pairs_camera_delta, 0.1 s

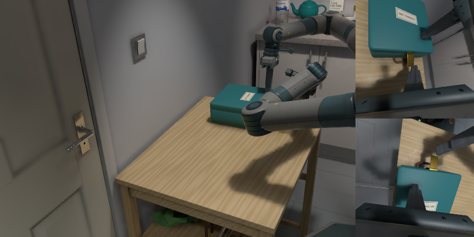R 423 -129 1754, -1 94 33, -46 29 -84, 0. L 509 -73 1652, -3 37 93, 33 -87 36, 0. Base. Camera 858, -7 -88 -47

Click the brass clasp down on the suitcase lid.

R: position x=+1 y=+3 z=+2 rotation rx=-0.1 ry=+0.0 rz=-0.1 grip=+1 | L: position x=-1 y=+8 z=+7 rotation rx=+0.0 ry=+0.1 rz=+0.0 grip=+1 | base forward=+0 left=+0 turn_left=+0.0
